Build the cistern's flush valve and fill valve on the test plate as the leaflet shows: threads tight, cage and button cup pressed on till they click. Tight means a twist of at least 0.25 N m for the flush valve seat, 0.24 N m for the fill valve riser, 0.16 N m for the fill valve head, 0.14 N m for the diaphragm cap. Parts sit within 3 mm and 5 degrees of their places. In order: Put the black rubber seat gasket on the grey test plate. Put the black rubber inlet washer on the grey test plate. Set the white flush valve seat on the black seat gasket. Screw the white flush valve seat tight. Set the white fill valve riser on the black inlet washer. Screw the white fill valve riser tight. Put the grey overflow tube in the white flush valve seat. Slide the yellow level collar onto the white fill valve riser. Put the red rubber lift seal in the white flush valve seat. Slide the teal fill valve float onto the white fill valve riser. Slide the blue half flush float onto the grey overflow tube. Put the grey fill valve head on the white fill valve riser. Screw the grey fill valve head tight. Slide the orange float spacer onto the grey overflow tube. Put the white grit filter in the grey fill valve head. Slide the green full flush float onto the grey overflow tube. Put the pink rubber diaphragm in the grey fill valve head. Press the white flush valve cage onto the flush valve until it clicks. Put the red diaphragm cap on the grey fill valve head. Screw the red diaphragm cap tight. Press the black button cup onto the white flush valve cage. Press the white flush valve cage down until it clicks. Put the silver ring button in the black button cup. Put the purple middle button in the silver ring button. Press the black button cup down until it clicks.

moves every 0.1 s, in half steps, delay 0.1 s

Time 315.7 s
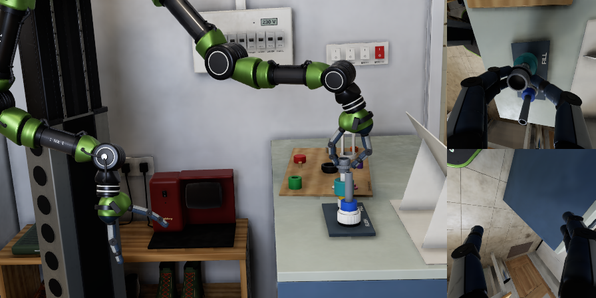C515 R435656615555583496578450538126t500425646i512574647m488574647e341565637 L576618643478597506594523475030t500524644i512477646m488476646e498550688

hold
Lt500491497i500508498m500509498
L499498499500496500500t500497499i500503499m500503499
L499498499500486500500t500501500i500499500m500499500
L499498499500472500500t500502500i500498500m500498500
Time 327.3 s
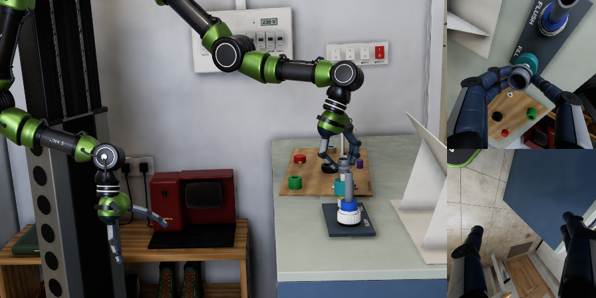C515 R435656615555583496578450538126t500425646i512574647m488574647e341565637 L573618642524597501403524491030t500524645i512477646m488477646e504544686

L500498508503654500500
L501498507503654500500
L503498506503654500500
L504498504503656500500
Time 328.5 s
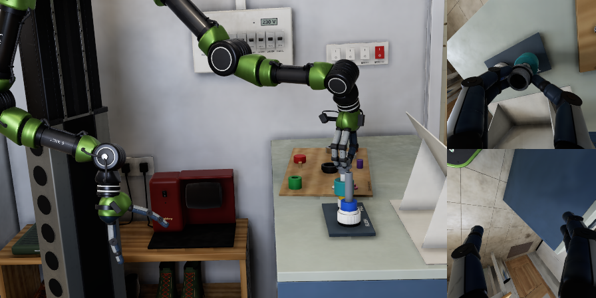C515 R436656615555583496578450538126t500425646i512574647m488574647e341565637 L575618643482597485573523565030t500525645i512477646m488478647e499548686

L501498493500654497500
L499498493499642496500
L499498493499622496500
L499498496497584497500
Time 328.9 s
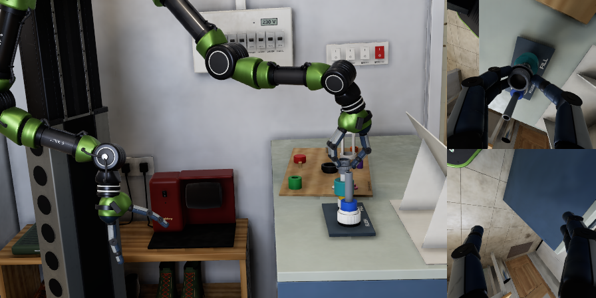C515 R435656615555583496578450538126t500425646i512574647m488574647e341565637 L575618642478597503597523489030t500525645i512478646m488478647e497550688

L499498499499548499500
L499498499
hold
hold
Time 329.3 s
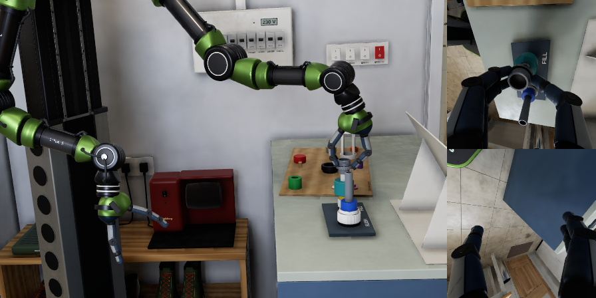C515 R435656615555583496578450538126t500425646i512574647m488574647e341565637 L575618642479597506594522475030t500525645i512477646m488478647e497550688

hold
Lt500488497i500508498m500508498
L497498500499496499500t500496499i500503499m500503499
L499498501499486499500t500501500i500499500m500499500
L497498503500472500500t500502500i500498500m500498500
L499498504500442500500t500503500i500497500m500497500
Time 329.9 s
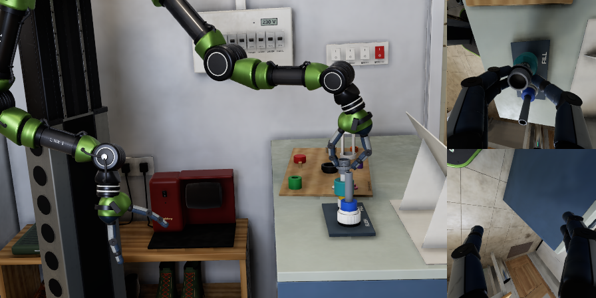C515 R435656615555583496578450538126t500425646i512574647m488574647e341565637 L575618642479598505595522478032t500526645i512476647m488476647e497551688

L497498506500412500500t500504500i500496500m500497500
L497498508500382500500m500497500
L497498508500362500500
L497498508500350500500i500498500m500497500
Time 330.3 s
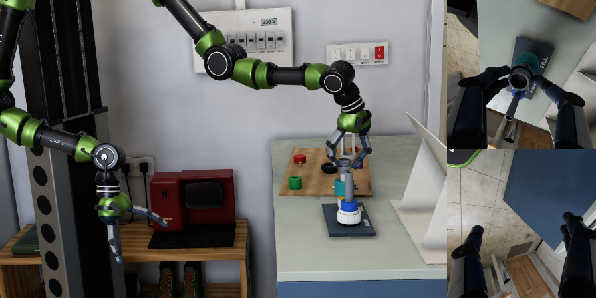C515 R435656614555583496578450538126t500425646i512574647m488574647e341565637 L575618643478597494594523524040t500530645i512472647m488473647e498550687

L494498509500346500500
L496498507501344499500
L494498506501344499500
L493498504503344500500
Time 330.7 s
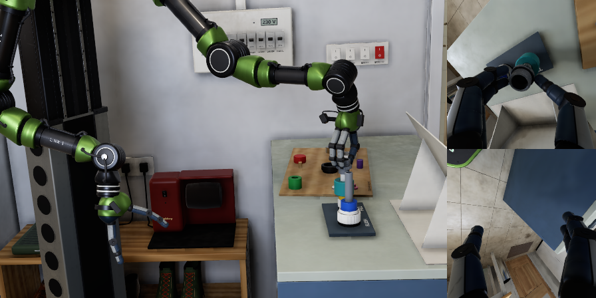C515 R435656615555583496578450538126t500425646i512574647m488574647e341565637 L575618643490597479546524586042t500530645i512471647m488471647e500547685

L490498504501346501500
L492498503501346501500
L492498503501344501500
L492496500501344501500
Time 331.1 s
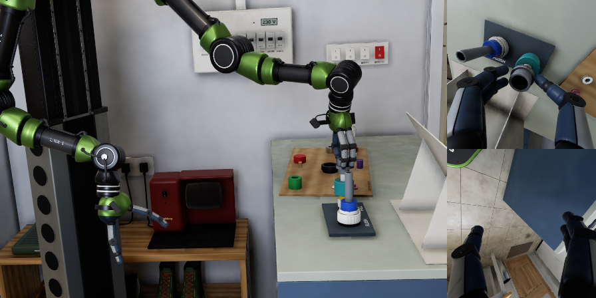C515 R435656614555583496578450538126t500425646i512574647m488574647e341565637 L574618643509597478467524591042t500530645i512471647m488471647e503544684

L492498500500344503500
L493498499500346503500
L494498497499344501500
L496498496499344501500
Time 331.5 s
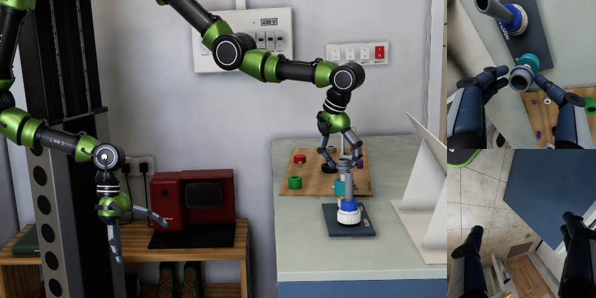C515 R435656614555583496578450538126t500425646i512574647m488574647e341565637 L574618642523597494407524526042t500530645i512471647m488471647e504543685

L496498496497344503500
L496498496497344503500
L497498497497344503500
L499498496497344503500
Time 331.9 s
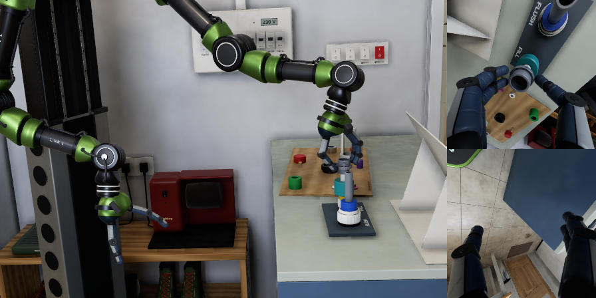C515 R435656614555583496578450538126t500425646i512574647m488574647e341565637 L574618642522597511413524456042t500530645i512471647m488471647e503545687

L501498496497344500500
L503498497497344500500
L503498497497346500500
L503498497497358500500
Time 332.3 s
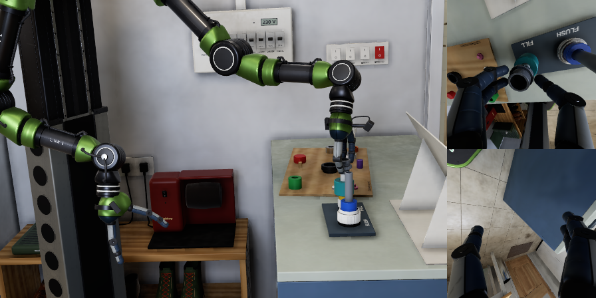C515 R435656615555583496578450538126t500425646i512574647m488574647e341565637 L574618642506597523476524406042t500530645i512471647m488471647e500548688

L501498499496378499500
L501498499496416499500
hold
hold
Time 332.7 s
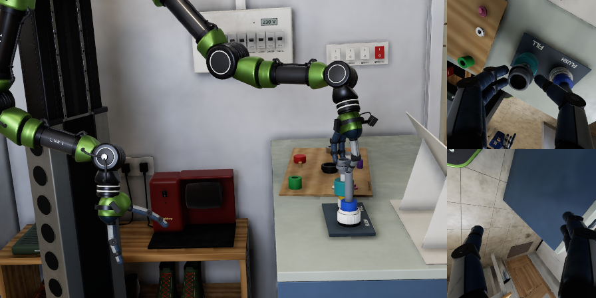C515 R435656614555583496578450538126t500425646i512574647m488574647e341565637 L575618642492598521535522409042t500530645i512471647m488471647e498550689

hold
hold
hold
L499498501503500500500t500497501i500504500m500505500
Lt500496501i500505500m500506500
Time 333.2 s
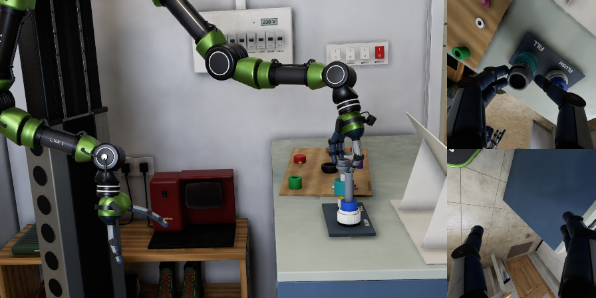C515 R435656614555583496578450538126t500425646i512574647m488574647e341565637 L575618641492598520539522411041t500530645i512471647m488471647e498550689

Lt500496500i500505500
L499498501501502501500t500495500i500505500m500506500
Lt500494500i500502500m500501500
L499498501500504500500t500499500m500502500
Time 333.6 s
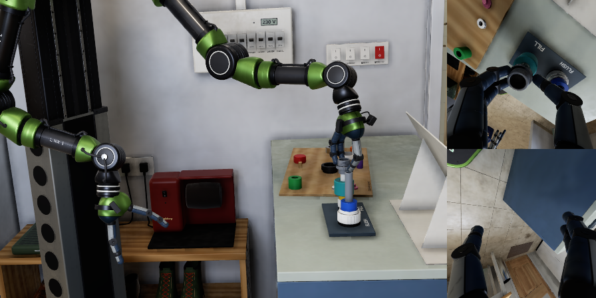C515 R435656615555583496578450538126t500425646i512574647m488574647e341565637 L575618642491597521539523411033t500526646i512475647m488476647e499550689

L497498500500510500500t500494498i500505498m500506498
L497498500500522500500t500489496i500510497m500511497
L494498500500548500500t500485494i500513496m500513495
L494498500500576500500t500486495m500513496
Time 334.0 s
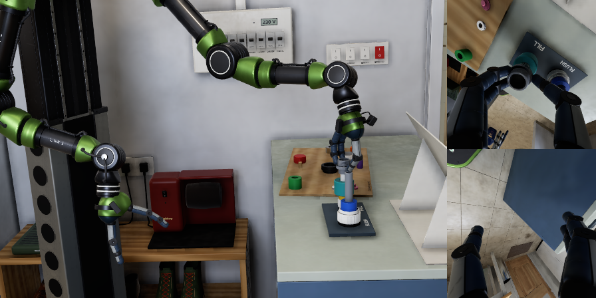C515 R435656615555583496578450538126t500425646i512574647m488574647e341565637 L575618641493597522529523407031t500524645i512476646m488477647e499549689

L493498501499606501500t500485495m500513496
L490496501499630501500
L492496503499644501500
L490496504499652501500
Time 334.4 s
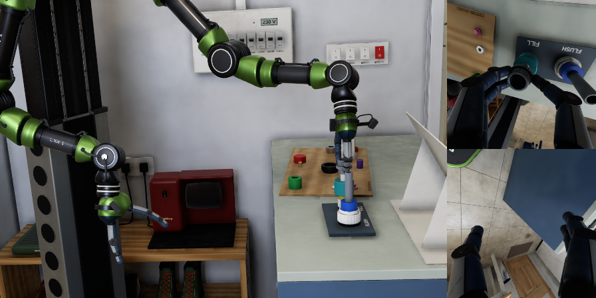C515 R435656614555583496578450538126t500425646i512574647m488574647e341565637 L574618641506597523478524405030t500524645i512477646m488477646e501548688

L492498506500654503500
L493496507500654503500
L496496507500654503500
L497496508500654503500
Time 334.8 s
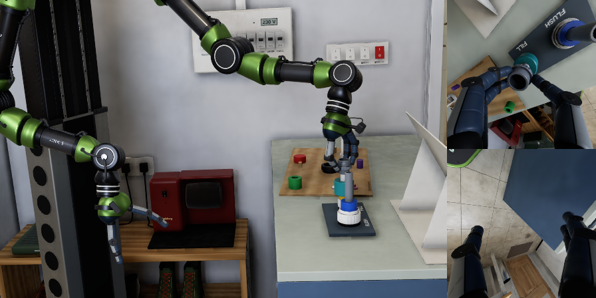C515 R435656614555583496578450538126t500425646i512574647m488574647e341565637 L573618642522597509411524461030t500524645i512477646m488477646e503544686

L497496508500654503500
L500498508501654501500
L501498507501654501500
L504496507503656500500
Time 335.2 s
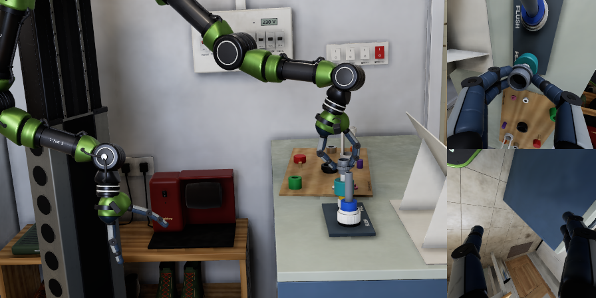C515 R435656615555583496578450538126t500425646i512574647m488574647e341565637 L573618643521597490411523540030t500525645i512477646m488478646e505542685

L504496507503656500500
L506496506503656500500
L506498503503656500500
L507498501501656499500
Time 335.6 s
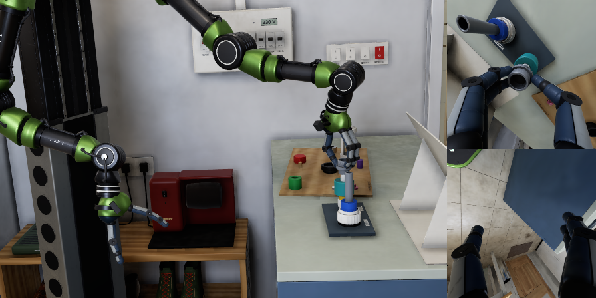C515 R435656615555583496578450538126t500425646i512574647m488574647e341565637 L574618644506597478470523593030t500525645i512477646m488478646e504543684

L506498500503656497500
L507496499503654497500
L506496497503642497500
L504496496500622497500
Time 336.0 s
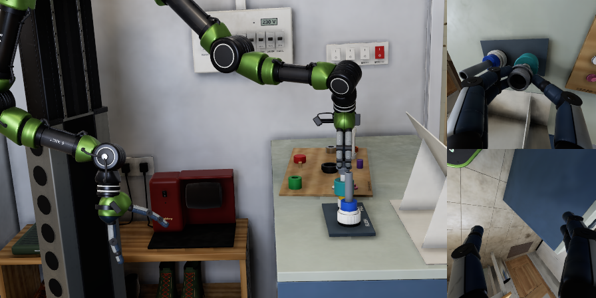C515 R435656615555583496578450538126t500425646i512574647m488574647e341565637 L575619643490597479539523589030t500525645i512477646m488478646e501546685

L503496497500584497500
L500496500500548497500
hold
hold
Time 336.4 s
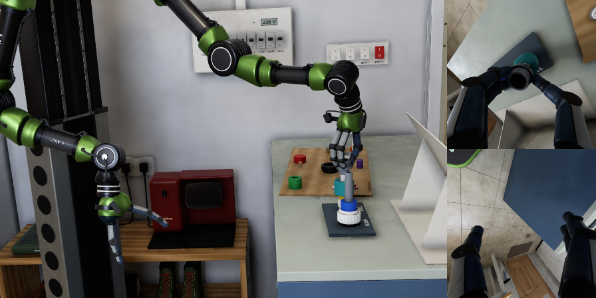C515 R435656614555583496578450538126t500425646i512574647m488574647e341565637 L575618643482597487574522564030t500525645i512477646m488479646e500547685

hold
hold
L497498500499516499500
L499498499499528499500
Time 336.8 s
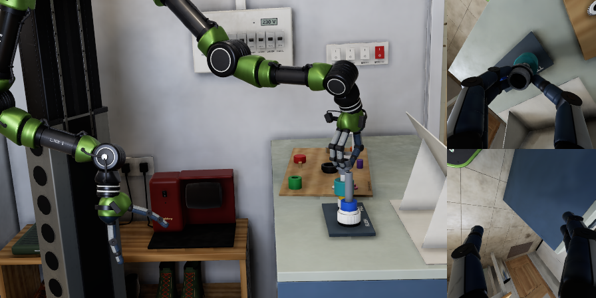C515 R435656614555583496578450538126t500425646i512574647m488574647e341565637 L575618643482598487575522562030t500525645i512477646m488479646e499548686

L499498501499528499500
L499498501
hold
hold
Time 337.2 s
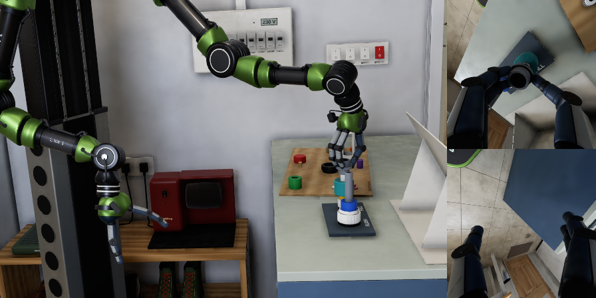C515 R435656614555583496578450538126t500425646i512574647m488574647e341565637 L576618643481598489582522553029t500524645i512476646m488479646e499548686

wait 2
Lt500493498i500507498m500505499
Lt500501500i500501500m500501500
Lt500502500i500499500m500498500
Lt500503500i500497500m500497500
Lt500503500i500496500m500496500
Lt500508500i500492500m500490500
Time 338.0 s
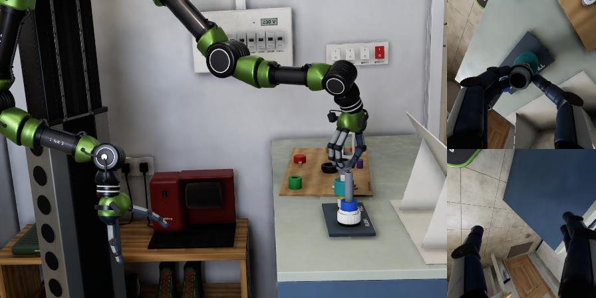C515 R435656614555583496578450538126t500425646i512574647m488574647e341565637 L575618643481598489582522552035t500527645i512474647m488476647e499548686

Lt500509501i500492500m500487500
Lt500506501m500490500
Lt500503500i500496500m500495500
Lt500501500m500499500
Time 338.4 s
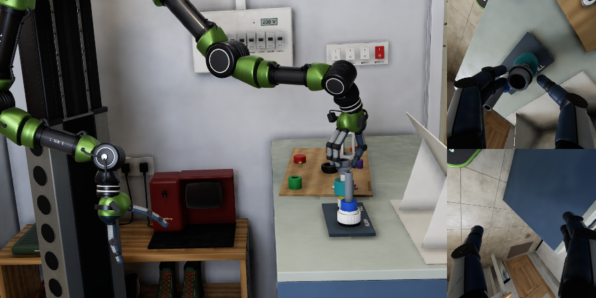C515 R435656614555583496578450538126t500425646i512574647m488574647e341565637 L575618643481598489582522552053t500536645i512466647m488465647e499548686

hold
hold
L499488501
L497474500501500499500
L496456510503498497500
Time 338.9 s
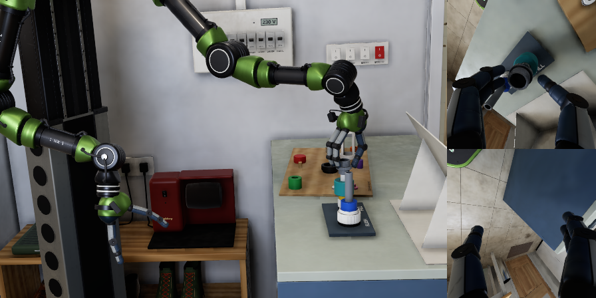C515 R435656615555583496578450538126t500425646i512574647m488574647e341565637 L575616643482598489583522552054t500536646i512465647m488465647e499548686

L494444528503492497500
L492442559506486497500
L489450593507478496500
L488462620510472496500
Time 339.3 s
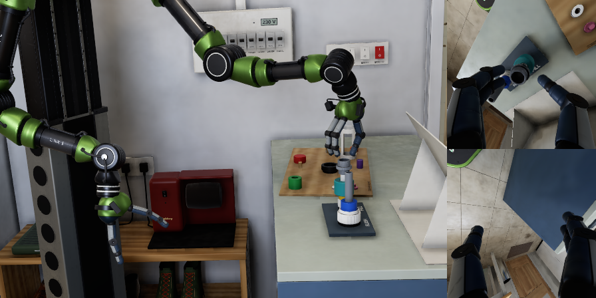C515 R435656614555583496578450538126t500425646i512574647m488574647e341565637 L575608652485598490579518559054t500536646i512465647m488465647e495553690

L486474636510468496500
L489484644510464496500
L488492646510462496500
L488496646511460497500
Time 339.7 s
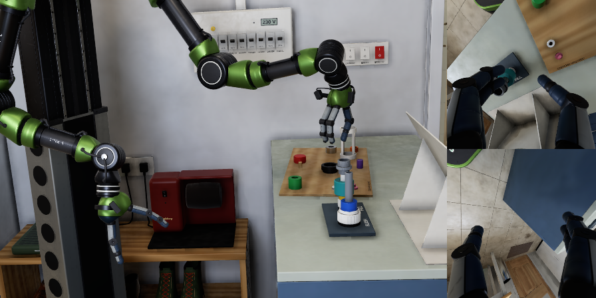C515 R435656615555583496578450538126t500425646i512574647m488574647e341565637 L573606675489599492566513574054t500536646i512465647m488465647e490559699

L488500646511458497500
L488502646511456494500
L489504647511454494500
L486506647510454493500
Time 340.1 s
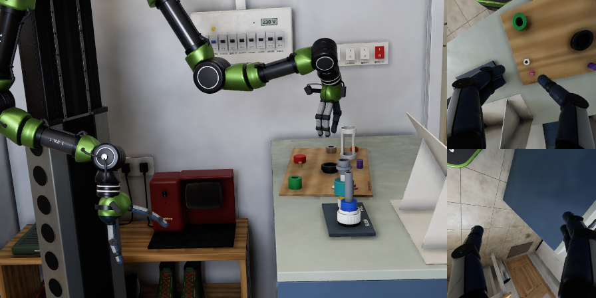C515 R435656615555583496578450538126t500425646i512574647m488574647e341565637 L572606698493600496547507588054t500536646i512465647m488465647e486563707

L489506647510454493500
L488510646508454494500
L489510647507454493500
L488512646507454493500
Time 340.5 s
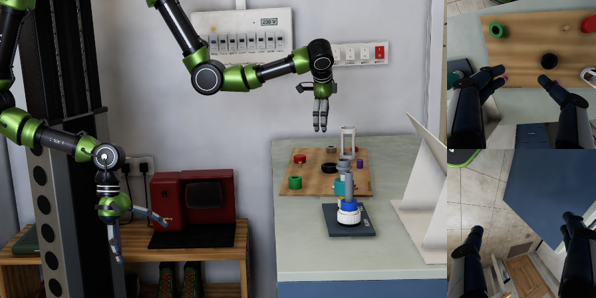C515 R435656615555583496578450538126t500425646i512574647m488574647e341565637 L571608718497600498526503596054t500536646i512465647m488465647e484565715

L489510647507454493500
L491510646504456496500
L491512646503458497500
L491512646501460499500
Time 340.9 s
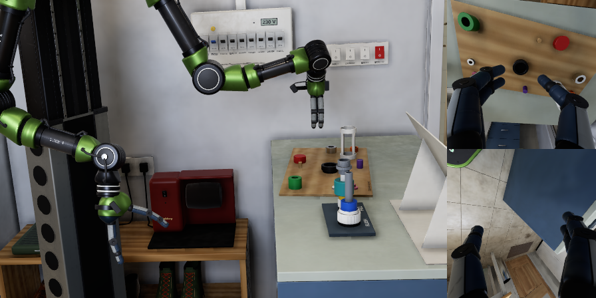C515 R435656615555583496578450538126t500425646i512574647m488574647e341565637 L570610741500600500502500600054t500536646i512465647m488465647e484565721

L491512646501462499500
L491512643503466500500
L491514634503468500500
L492512616503474500500
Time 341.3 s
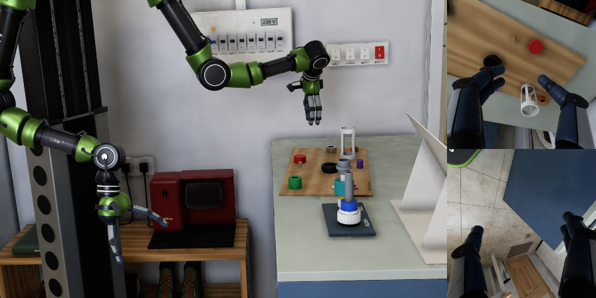C515 R435656615555583496578450538126t500425646i512574647m488574647e341565637 L569612763500600500483500599054t500536646i512465647m488465647e487563729

L492510593501480499500
L493506564
L494502534500494500500
hold
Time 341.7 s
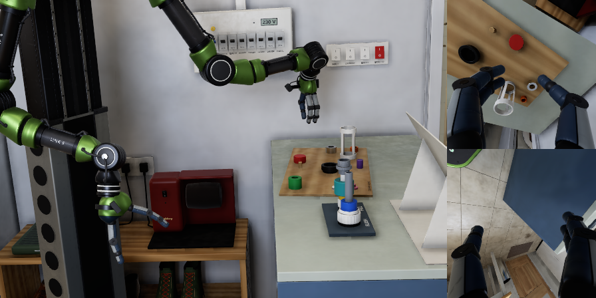C515 R436656615555583496578450538126t500425646i512574647m488574647e341565637 L568614775500600500474500597054t500536646i512465647m488465647e490561734

hold
L496498501
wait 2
L497498500
B501501500
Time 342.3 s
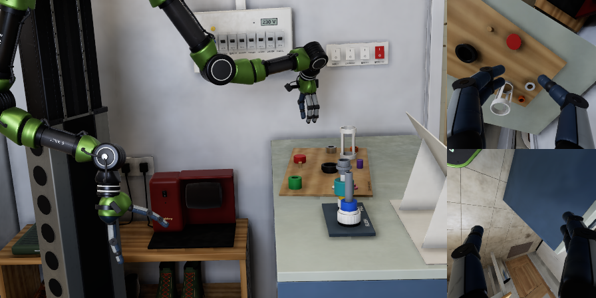C515 R435656615555583496578450538126t500425646i512574647m488574647e341565637 L568614776500600500474500597054t500536646i512465647m488465647e490561734

B504506500
B511517500
B520529500
B527539499
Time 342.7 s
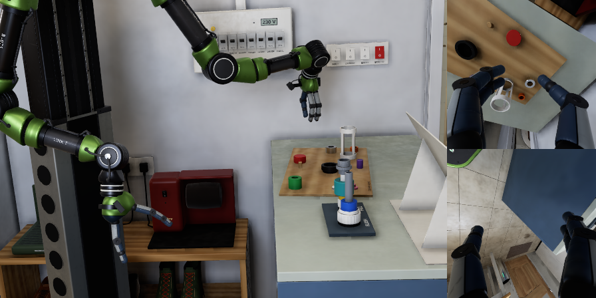C515 R441656617556583496578450538126t500425646i512574647m488574647e349565640 L574612778501600501474499597054t500536646i512465647m488465647e498561737

B531546499
B533550499
B533549500
B530545500
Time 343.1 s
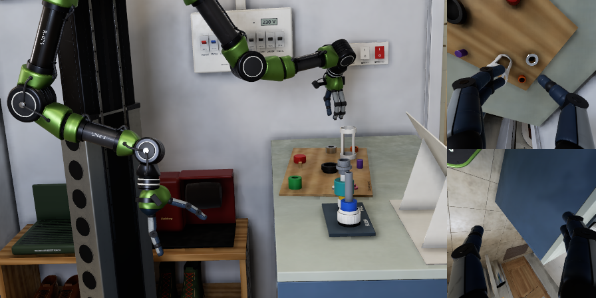C515 R467656627555584496578451538126t500425646i512574647m488574647e372565649 L600615787500600500474500597054t500536646i512465647m488465647e521561746

B525538500
B519528499
B512516499
hold
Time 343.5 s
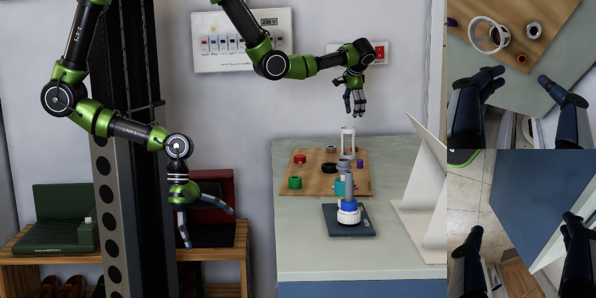C515 R481656632555584495578451538126t500425646i512574647m488574647e386565655 L615614793500600500474500597054t500536646i512465647m488465647e535561751

hold
hold
hold
hold
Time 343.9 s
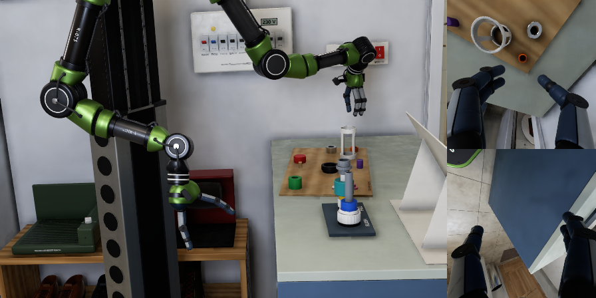C515 R479656631555583496578450537126t500425646i512574647m488574647e386565654 L613613792500600501474500597054t500536646i512465647m488465647e535561751

hold
hold
hold
hold
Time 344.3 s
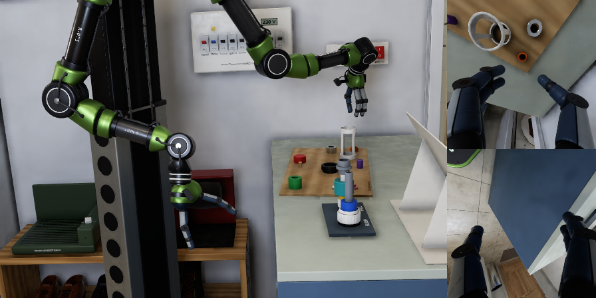C515 R481656632555583496578451538126t500425646i512574647m488574647e386565654 L615614792500600500474500597054t500536646i512465647m488465647e536561751

hold
hold
hold
hold
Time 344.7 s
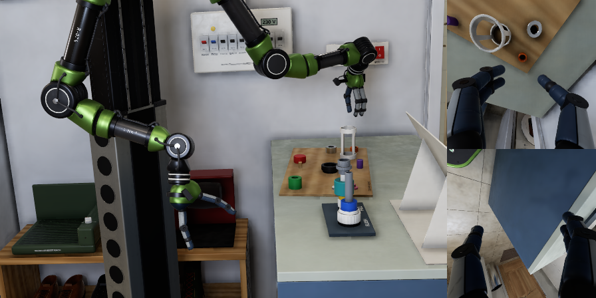C515 R480656631555583496578450538126t500425646i512574647m488574647e386565654 L614614792500600500474500597054t500536646i512465647m488465647e536561751

hold
hold
hold
hold
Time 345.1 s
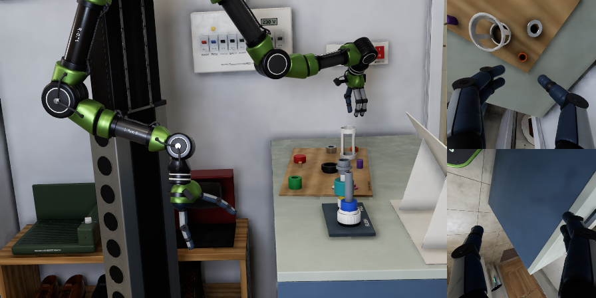C515 R481656632555583496578450538126t500425646i512574647m488574647e386565654 L614614792500600500474500597054t500536646i512465647m488465647e536561751

hold
L496512499t500495500i500505500m500505500
L497530500
L496556501t500495500i500505500m500505500
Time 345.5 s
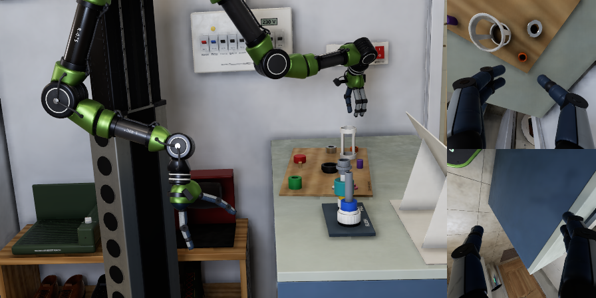C515 R480656632555583496578450538126t500425646i512574647m488574647e386565654 L614616792500600500475500597048t500533646i512468647m488468647e535561751

L497578503t500495499i500504499m500504499
L497602506t500487497i500510498m500510498
L499616507t500499500i500501500m500501500
L497618506t500503501
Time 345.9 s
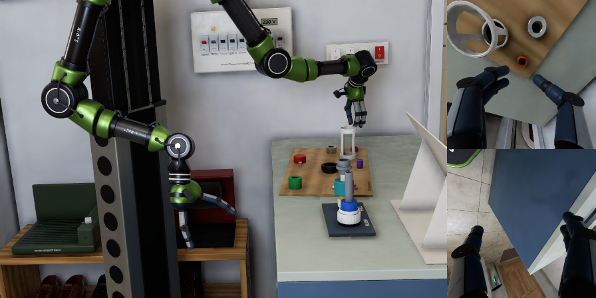C515 R480656632555583496578450538126t500425646i512574647m488574647e386565654 L614630793499600500474500597032t500524644i512475646m488475645e537560751

L497610503i500496501
L497588500
L497566500
L496540499
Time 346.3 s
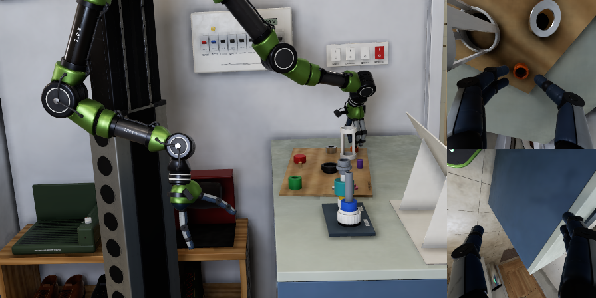C515 R481656632555583496578450538126t500425646i512574647m488574647e386565654 L614647793499600500474500597042t500530646i512471647m488471646e543556753

hold
hold
hold
hold
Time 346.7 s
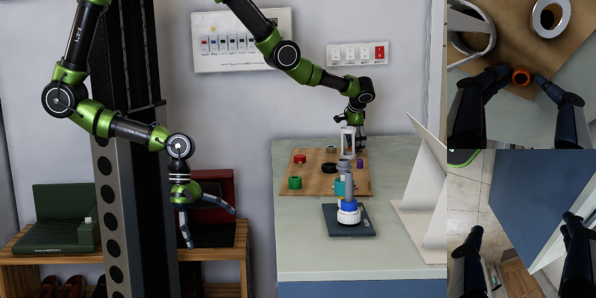C515 R480656632555583496578450538126t500425646i512574647m488574647e386565654 L614648793500600500474500597042t500530646i512471647m488471646e544554754

hold
Lt500495500i500505500m500505500
hold
Lt500495500i500505500
Lt500495500i500505500m500505500
Lt500495500i500505500m500504500
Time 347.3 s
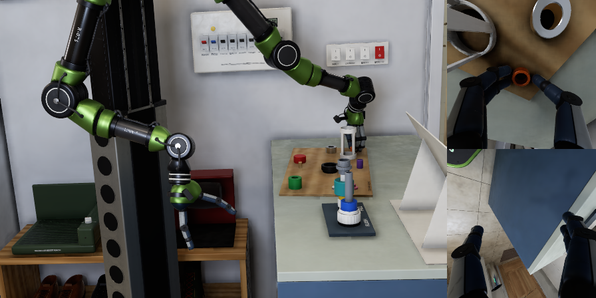C515 R480656632555583496578450538126t500425646i512574647m488574647e386565654 L614648793500600500474500597032t500525646i512476647m488476646e544555754

Lt500495500i500505500m500504500
Lt500495500i500505500m500505500
Lt500497500i500505500
Lt500498500i500501500m500501500
